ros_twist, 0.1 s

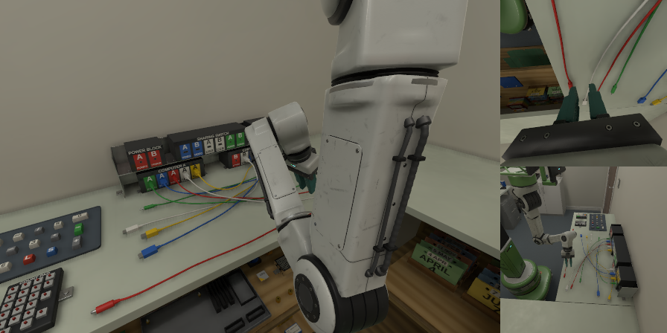R 567 -173 75, 6 -42 -91, 99 13 0, 22. Base. Camera 167 245 419, 78 -44 -45, -51 -86 -3

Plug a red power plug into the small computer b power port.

twist: {linear: {x: -0.081, y: -0.086, z: -0.021}, angular: {x: 0.00, y: -0.01, z: -0.37}}
gripper: {position: 0.022}
cmd_vel: {linear: {x: 0.000, y: 0.000}, angular: {z: 0.00}}
